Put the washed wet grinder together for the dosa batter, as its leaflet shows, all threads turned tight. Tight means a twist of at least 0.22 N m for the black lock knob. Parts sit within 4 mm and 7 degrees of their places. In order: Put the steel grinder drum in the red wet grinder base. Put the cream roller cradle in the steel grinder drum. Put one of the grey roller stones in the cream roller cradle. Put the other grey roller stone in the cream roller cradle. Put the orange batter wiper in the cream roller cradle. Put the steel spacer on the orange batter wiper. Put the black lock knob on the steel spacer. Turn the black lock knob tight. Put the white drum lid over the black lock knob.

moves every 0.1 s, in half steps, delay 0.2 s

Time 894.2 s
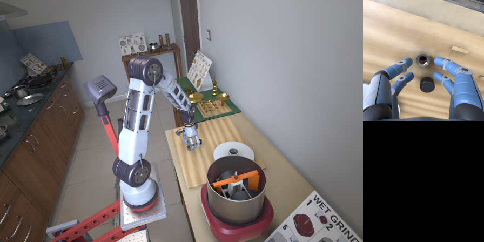C534 R491711486500600500452500588044t518470646i518530646m482530646r482470646e457572442

R500502500
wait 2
Rt500503500i500497500m500497500r500503500
Rt500507500i500493500m500494500r500507500
Rt500510500i500490500m500490500r500510500
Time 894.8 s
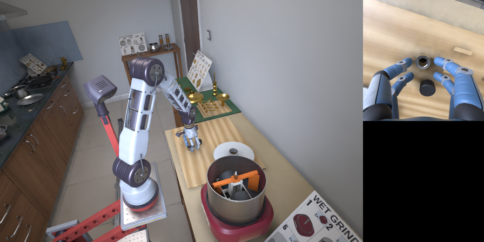C534 R491713486500600500452500588044t518470646i518530646m482530646r482470646e458572443

Rt500501500i500498500m500498500r500502500
Rt500505498i500493498m500493498r500507498
Rt500507498i500490497m500490497r500510497
Rt500508498i500489497
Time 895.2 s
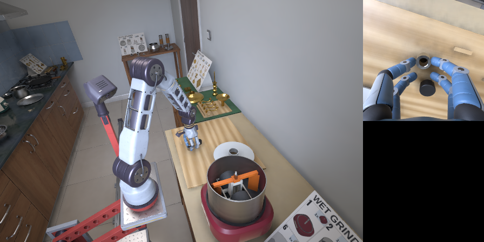C534 R491713486500600500452500588030t518477647i518523647m482523646r482477647e458572443

hold
Rr500503499
hold
Rr500501500
